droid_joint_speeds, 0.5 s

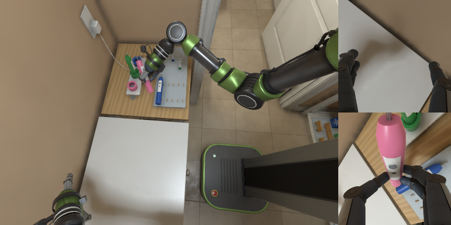R joints 31 10 101 60 -86 99, 586 -358 123, 43 16 -89, -51 -77 -38, 18, tips 0 -17 143, 12 20 146, -12 16 146. L joints -2 28 85 36 -68 117, 742 134 168, 39 -3 -92, 48 -85 24, 126, tips 0 75 145, 12 -74 147, -12 -74 147. Torso joints 693. Base. Camera 406 29 761, 9 -34 -93, -99 -10 -7

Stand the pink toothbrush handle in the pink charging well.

[-0.04, 0.12, -0.20, 0.07, -0.10, -1.08, 0.98, 0.000, 0.000, 0.000, 0.000, 0.000, 0.000, 0.000, 0.000, 0.000, 0.00, 0.00, 0.00, 0.00, 0.00, 0.00, 0.00, 0.000, 0.000, 0.000, 0.000, 0.000, 0.000, 0.000, 0.000, 0.000, 0.000, 0.000, 0.000, 0.000]
